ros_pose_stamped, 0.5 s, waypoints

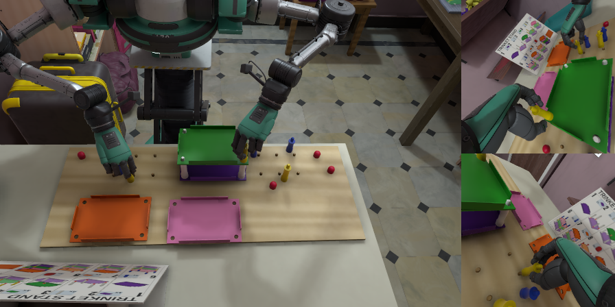R 488 -83 68, 1 0 -100, 86 51 1, 11, tips 14 31 125, 24 57 126, 6 57 126, -10 40 66, -21 39 59. L 471 245 150, 8 -1 -100, -76 64 -7, 28, tips 15 -26 124, 24 -69 125, 6 -69 125, -10 -41 62, -22 -39 56. Camera 1029 158 862, -60 5 -80, 1 100 5
right_pose: {position: {x: 0.4879, y: -0.0829, z: 0.0679}, orientation: {x: 0.494, y: 0.870, z: 0.000, w: 0.005}}
right_gripper: {position: 0.0114}
right_thumb: {thumb_x: 0.0145, thumb_y: 0.0307, thumb_z: 0.1251}
right_index: {index_x: 0.0244, index_y: 0.0575, index_z: 0.1261}
right_middle: {middle_x: 0.0060, middle_y: 0.0569, middle_z: 0.1260}
right_ring: {ring_x: -0.0097, ring_y: 0.0403, ring_z: 0.0661}
right_little: {little_x: -0.0211, little_y: 0.0392, little_z: 0.0594}
left_pose: {position: {x: 0.4708, y: 0.2450, z: 0.1505}, orientation: {x: -0.422, y: 0.906, z: -0.021, w: 0.033}}
left_gripper: {position: 0.0278}
left_thumb: {thumb_x: 0.0149, thumb_y: -0.0264, thumb_z: 0.1238}
left_index: {index_x: 0.0243, index_y: -0.0692, index_z: 0.1254}
left_middle: {middle_x: 0.0059, middle_y: -0.0692, middle_z: 0.1253}
left_ring: {ring_x: -0.0103, ring_y: -0.0407, ring_z: 0.0620}
left_little: {little_x: -0.0217, little_y: -0.0391, little_z: 0.0564}

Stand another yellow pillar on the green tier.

right_pose: {position: {x: 0.4864, y: -0.0532, z: 0.1337}, orientation: {x: 0.426, y: 0.905, z: 0.001, w: 0.004}}
right_gripper: {position: 0.0000}
right_thumb: {thumb_x: 0.0157, thumb_y: 0.0470, thumb_z: 0.1199}
right_index: {index_x: 0.0224, index_y: 0.0480, index_z: 0.1229}
right_middle: {middle_x: 0.0061, middle_y: 0.0515, middle_z: 0.1230}
right_ring: {ring_x: -0.0097, ring_y: 0.0403, ring_z: 0.0614}
right_little: {little_x: -0.0202, little_y: 0.0392, little_z: 0.0561}
left_pose: {position: {x: 0.4711, y: 0.2571, z: 0.1987}, orientation: {x: -0.439, y: 0.898, z: -0.015, w: 0.028}}
left_thumb: {thumb_x: 0.0148, thumb_y: -0.0254, thumb_z: 0.1248}
left_index: {index_x: 0.0242, index_y: -0.0688, index_z: 0.1254}
left_middle: {middle_x: 0.0060, middle_y: -0.0689, middle_z: 0.1254}
left_ring: {ring_x: -0.0102, ring_y: -0.0405, ring_z: 0.0658}
left_little: {little_x: -0.0216, little_y: -0.0391, little_z: 0.0598}
